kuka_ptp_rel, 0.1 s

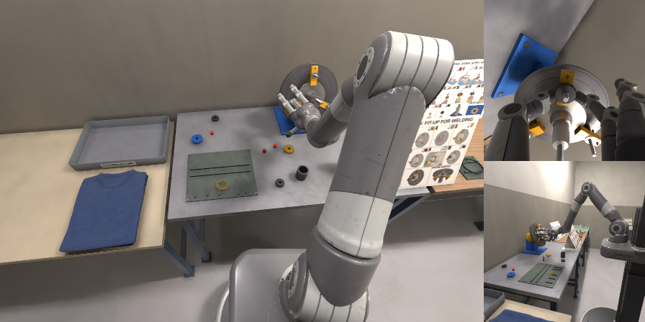R joints 18 38 4 118 141 48 144, 764 -85 1046, 90 10 -42, 29 58 76, 31, tips 0 -26 175, 30 99 175, 0 28 177, -30 99 175. Torso joints 834. Base. Head 0 54. Camera 13 156 1694, 59 0 -81, 0 -100 0

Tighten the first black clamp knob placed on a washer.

PTP_REL {A1 -0.04, A2 -0.15, A3 0.10, A4 0.29, A5 0.21, A6 -0.08, A7 0.19}
GRIP(15.6)
SET_thumb({thumb_x 0.0, thumb_y -6.1, thumb_z 2.6})
SET_middle({middle_x 0.0, middle_y 9.8, middle_z 5.7})
